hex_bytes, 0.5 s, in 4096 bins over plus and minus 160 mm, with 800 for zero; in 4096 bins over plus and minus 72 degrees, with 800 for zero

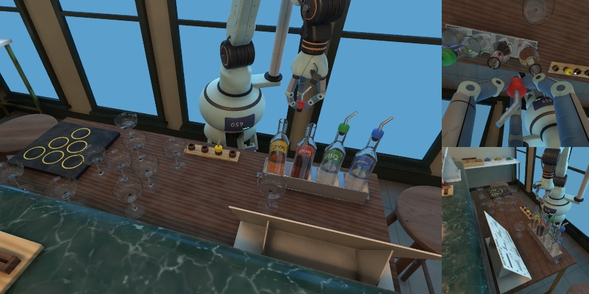R 228 396 664, -1 100 -1, -80 0 60, 21, tips 0 -16 146, 16 10 145, -17 11 146. Base. Camera 714, -1 64 76, 100 1 0

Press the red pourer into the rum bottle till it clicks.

79664F8907FD80188FE07800800800800800800800800800800800800
